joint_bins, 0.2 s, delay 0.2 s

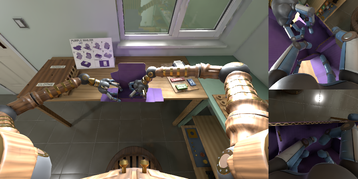R joints 37 83 -112 103 95 -48 11, 611 2 836, -7 45 -89, 66 69 30, 10, tips 0 5 175, 34 0 132, 0 34 132, -34 0 132. L joints 67 70 -107 105 115 -46 21, 622 129 885, 7 -81 -58, -100 -5 -5, 165, tips 0 95 181, 20 0 179, -2 -90 182, -56 -3 180. Torso joints 325. Base. Head 0 52. Camera 110 1 1562, 61 0 -79, 0 -100 0

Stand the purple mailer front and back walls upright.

128 128 128 128 128 128 128 56 128 129 128 128 128 128 128 128 128 128 128 128 129 128 128 129 127 128 129 195 128 128 128 128 128 128 128 128 128 128 128 128 128 128 128 128 128 128
